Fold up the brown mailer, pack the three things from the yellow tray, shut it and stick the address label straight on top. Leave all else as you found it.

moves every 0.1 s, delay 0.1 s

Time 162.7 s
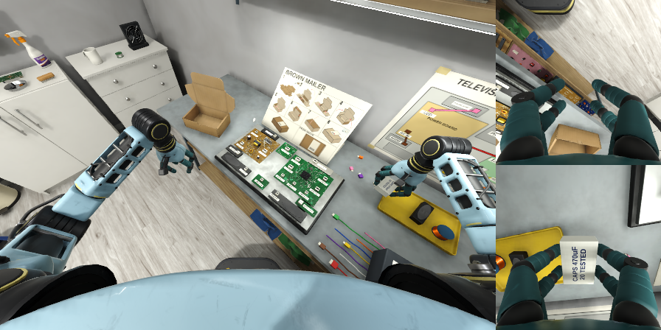C556 R624641322501600500438501578041t519472630i519530631m481529631r481471631e612587246 L436628337500600509400499502037t518527631i519473631m481473631r481527631e394592271 E500556

R416494519500483501500
R415494519500483501500
R415494517500483501500
R414495515500483501500e472520530
R414495513501483501500e468520531
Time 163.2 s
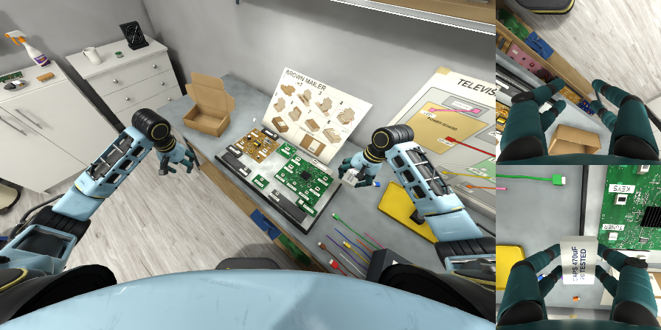C556 R591639330501600499421501562041t519472630i519530631m481529631r481471631e605594256 L436628337500600509400499502037t518527631i519473631m481473631r481527631e394592271 E500556

R414496512501484501500
R414497510501484501500
R414497508500484501500
R413498506500483501500e464504535
R413499504500483501500e462501534
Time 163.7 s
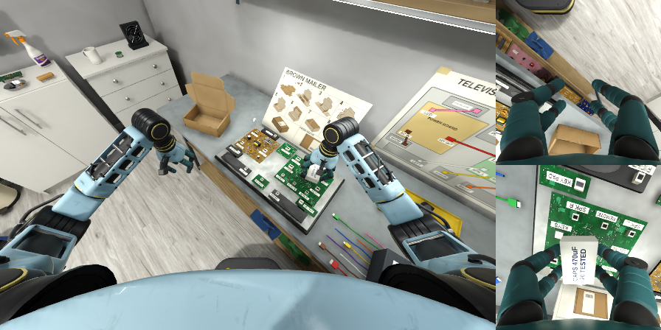C556 R556638335501600499409501542041t519472630i519530631m481529631r481471631e590600269 L436628337500600509400500502037t518527631i519473631m481473631r481527631e394592271 E500556

R414500502501483501500
R414500501501484501500
R414500500500484501500
R413500499500484501500
R413501499500484501500
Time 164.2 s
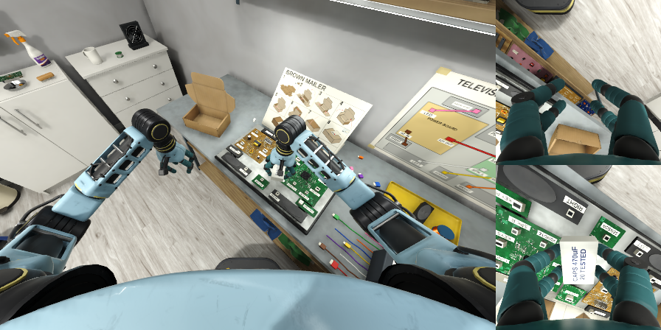C556 R521639336501600499402501521041t519472630i519530631m481529631r481471631e571600281 L437628337500600509400500502037t518527631i519473631m481473631r481527631e394592271 E500556

R413501499501483501500
R418501499501484501500
R441500498501489501500
R467499498501494501500
hold
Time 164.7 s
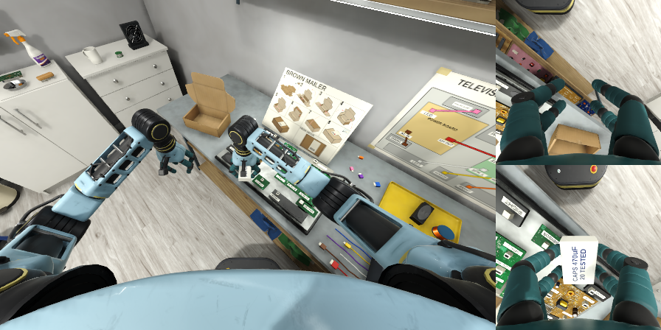C556 R493639337501600500400501502041t519472630i519530631m481529631r481471631e551595288 L437629337500600509400500502037t518527631i519473631m481473631r481527631e395592271 E500556

hold
hold
hold
hold
hold
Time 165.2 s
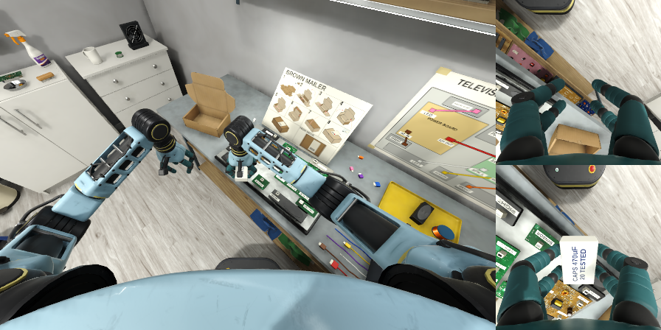C556 R492639337500600500400500502041t519472630i519530631m481529631r481471631e550595288 L437628337500600509400500502037t518527631i519473631m481473631r481527631e394592271 E500556

R503500499
hold
hold
hold
hold
B501501499
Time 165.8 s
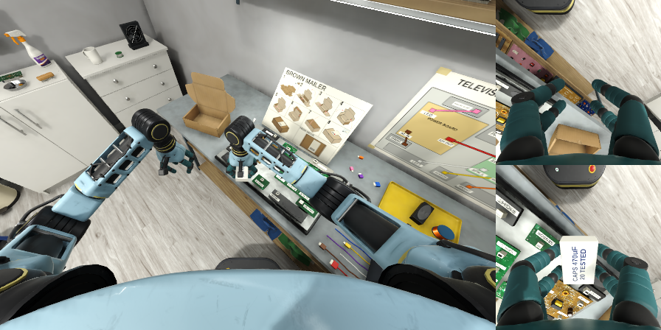C556 R492639337500600500400500502041t519472630i519530631m481529631r481471631e551595288 L437628337500600509400500502037t518527631i519473631m481473631r481527631e394592271 E500556

B504506497
B508512495
B512518492
B516524488
B520530485
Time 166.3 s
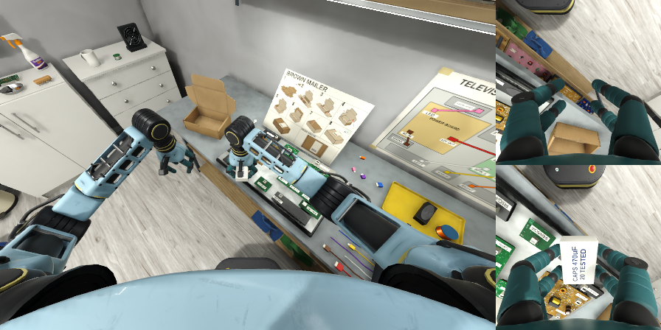C556 R492639337500600500400500502041t519472630i519530631m481529631r481471631e550595288 L436628337500600509400500502037t518527631i519473631m481473631r481527631e394592271 E500556

B524535483
B527539481
B530543479
B533548477
B536551475
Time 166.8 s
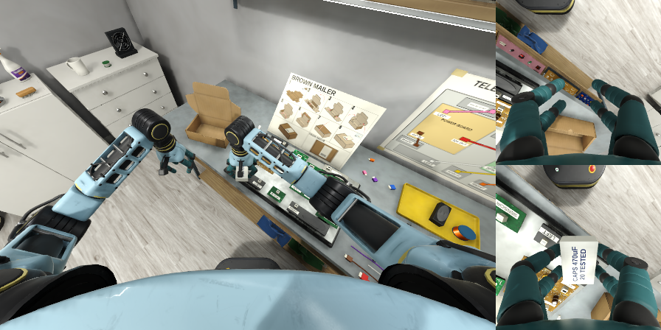C556 R492639337500600500400500502041t519472630i519530631m481529631r481471631e550595288 L436628337500600509400500502037t518527631i519473631m481473631r481527631e394592271 E500556

B538554474
B539556473
B540557472
B541558472
B541558472
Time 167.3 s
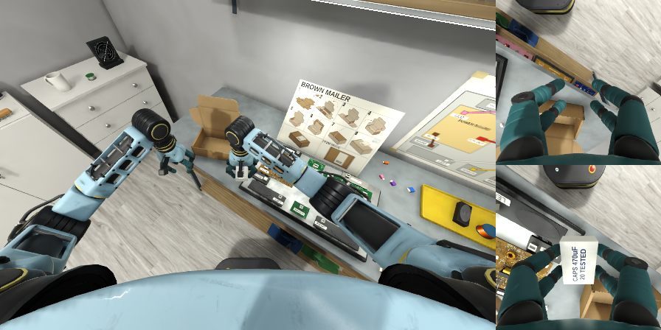C556 R492639337500600500400500502041t519472630i519530631m481529631r481471631e551595288 L437628337500600509400500502037t518527631i519473631m481473631r481527631e395592271 E500556

B541557472
B540556473
B538555474
B536553474
B534549476
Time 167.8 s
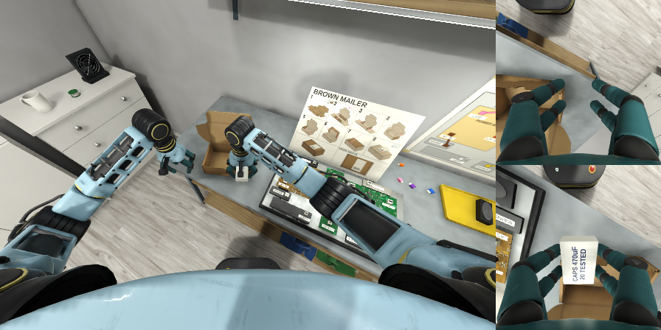C556 R493639337500600500400500502041t519472630i519530631m481529631r481471631e551595288 L437629337500600509400500502037t518527631i519473631m481473631r481527631e395592270 E500556

B532546478
L502499499500500500500 B529542480
B526537482
B522532484
B518526487
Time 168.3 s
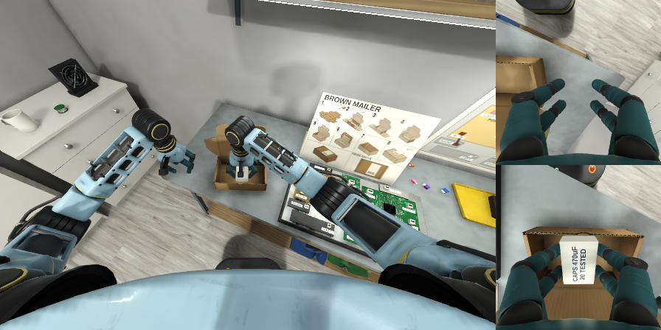C556 R493639336500600500400500502041t519472630i519530631m481529631r481471631e552596287 L437629336500600509400500502037t518527631i519473631m481473631r481527631e395592270 E500556

B514521490
B510515493
B506509496
hold
hold
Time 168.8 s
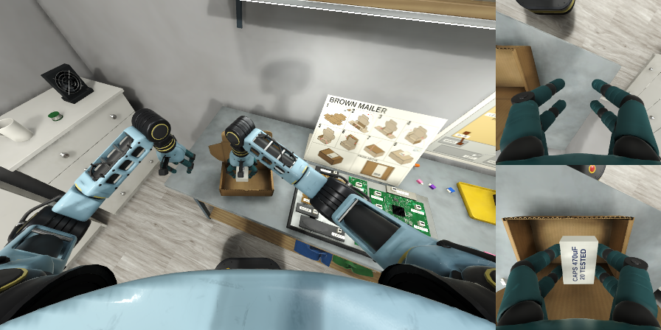C556 R493639336500600500400500502041t519472630i519530631m481529631r481471631e552596287 L437629336500600509400500502037t518527631i519473631m481473631r481527631e395592270 E500556

R501508501
R498518504t500521494i500464485m500464485
R497528506
R498534505
R500538502
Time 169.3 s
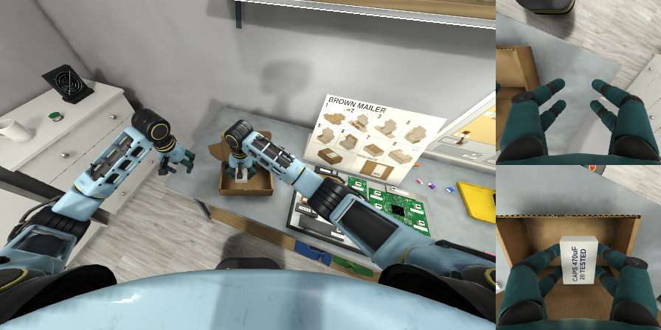C556 R492647338500600499400500502042t519472630i519529631m481529631r481471631e549596287 L437629337500600509400500502037t518527631i519473631m481473631r481527631e395592271 E500556

R501539500
R501532498
R501522498
R501515499
R501511499
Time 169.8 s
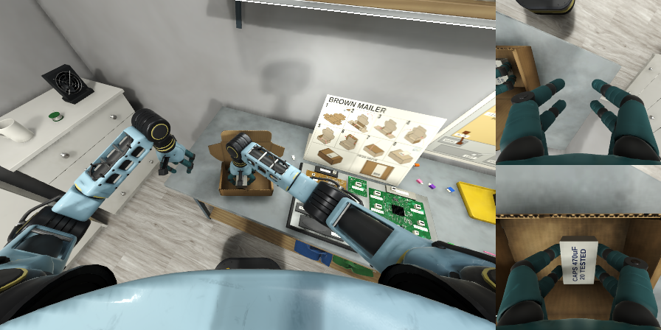C556 R492659339500600500400500502042t519472630i519529631m481529631r481471631e547597286 L437628337500600509400500502037t518527631i519473631m481473631r481527631e394592271 E500556

R501507499
hold
hold
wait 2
Rt500511498i500480495m500481495r500518496
Rt500499500i500499500m500499500r500499500
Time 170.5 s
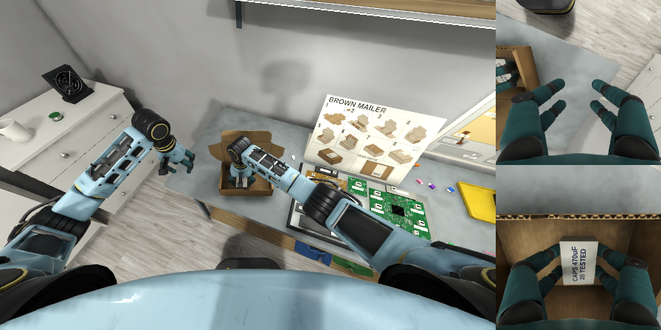C556 R492661339500600500400500502042t519472631i519530631m481529631r481471631e546598285 L437628337500600509400500502037t518527631i519473631m481473631r481527631e394592271 E500556

Rt500498500i500502500m500502500r500498500
Rt500497500i500504500m500504500r500497500
Rt500495500i500506500m500506500r500495500
Rt500494500m500506500r500495500
Rt500496500i500503500m500503500
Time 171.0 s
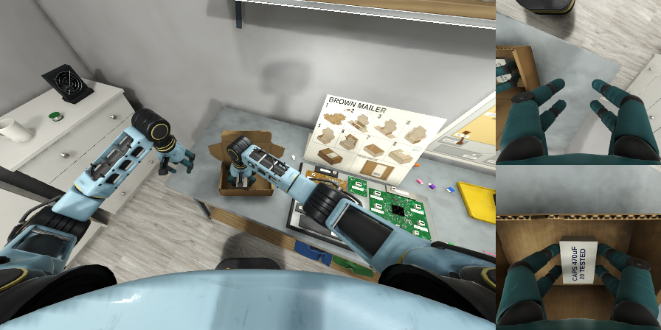C556 R492661339500600500400500502054t519465631i519535631m481535631r481465631e546598285 L437628337500600509400500502037t518527631i519473631m481473631r481527631e394592271 E500556

hold
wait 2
R501498499500500505500
R502496499500500513500
R503494499500500521500
R503492499500500526500
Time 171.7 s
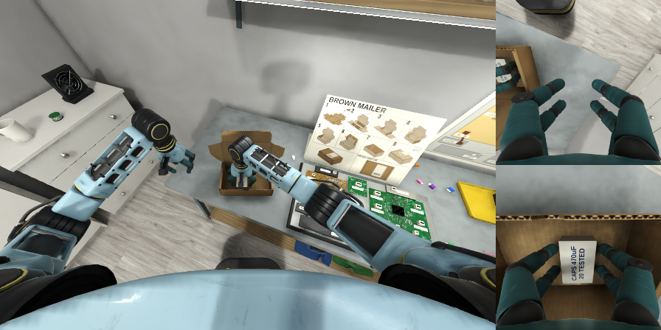C556 R492660339493600500400493502057t519464631i519536631m481536631r481464631e551600284 L437629337500600509400500502037t518527631i519473631m481473631r481527631e395592271 E500556

R502492499500500527500
R498492499501500526500
R496493499501500525500
R494494499500500524500
R490494500500500523500
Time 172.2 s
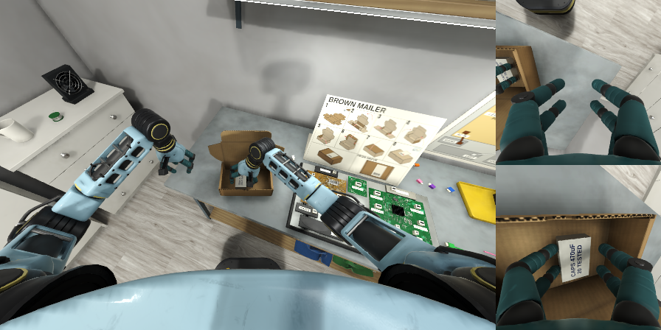C556 R490657339458591501409458501057t519463631i519536631m481536631r481463631e560605277 L437628337500600509400500502037t518527631i519473631m481473631r481527631e394592271 E500556

R484494500500500523500
R484487500500500512500
R491472499500500492500
R499458498500500474500
R505450499501500462500
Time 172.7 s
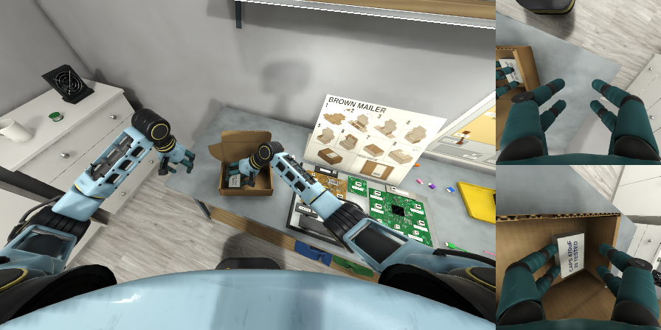C556 R484652339446584500416446501057t519463631i519536631m481536631r481463631e559605278 L436628337500600509400500502037t518527631i519473631m481473631r481527631e394592271 E500556

R506456500501501465500
R506470500501501476500
hold
hold
hold
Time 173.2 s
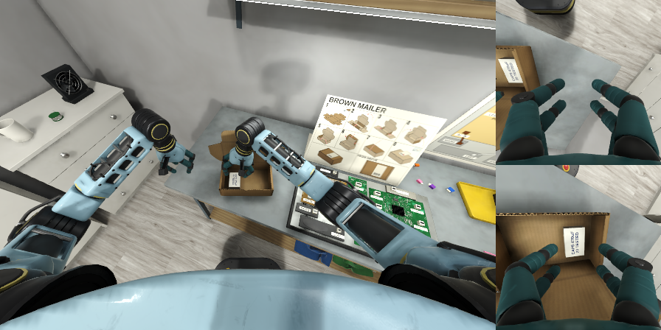C556 R487639339478598501402478502057t519463631i519536631m481536631r481463631e554598286 L437629337500600509400500502037t518527631i519473631m481473631r481527631e395592271 E500556

hold
hold
B499498501
B495493503
R502499499 B491486506
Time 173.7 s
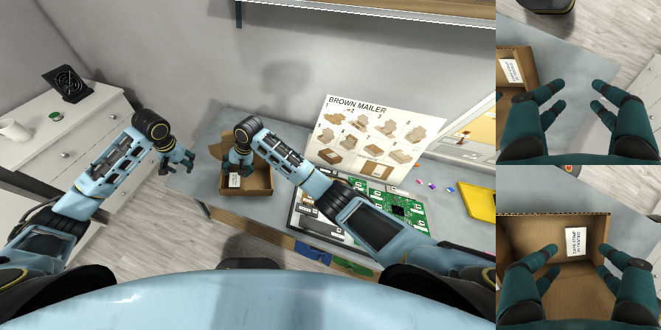C556 R487639338479598501402479502057t519463631i519536631m481536631r481463631e555597286 L437629337500600509400500502037t518527631i519473631m481473631r481527631e396592270 E500556

R503498498500500500500 B487480508
B484475510
B481471512
B478466515
B475461517
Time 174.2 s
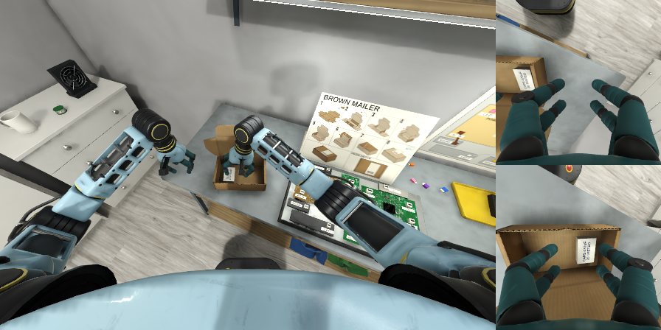C556 R487639339479598500402479502057t519463631i519536631m481536631r481463631e556597285 L437628337500600509400500502037t518527631i519473631m481473631r481527631e396592268 E500556

B472456518
B469452520
B467449521
B466447522
B465444523
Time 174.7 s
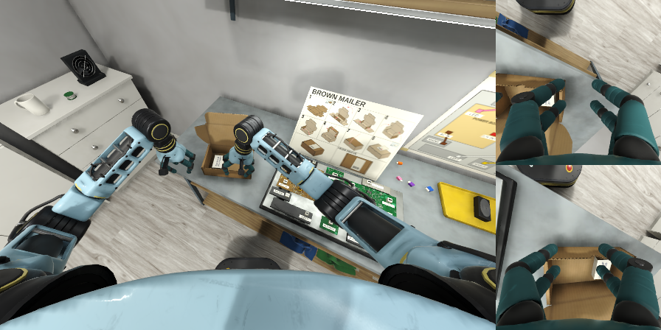C556 R487639339479598500402479502057t519463631i519536631m481536631r481463631e556597285 L437628337500600509400500502037t518527631i519473631m481473631r481527631e397592268 E500556

B463442525
B462440525
B462439525
B462439525
B462440526
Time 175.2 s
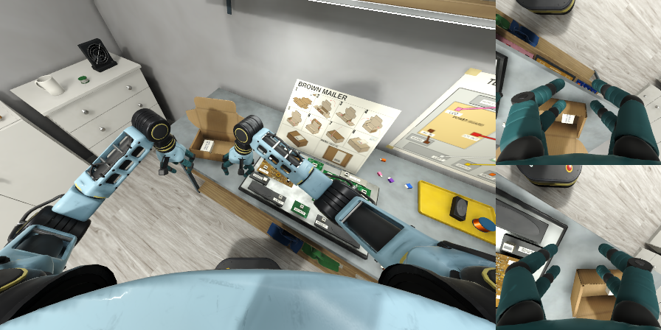C556 R487638339479598500402479502057t519463631i519536631m481536631r481463631e557597285 L437628337500600509400500502037t518527631i519473631m481473631r481527631e397592268 E500556

B462440525
B463441525
B464443524
B465446523
B467448521
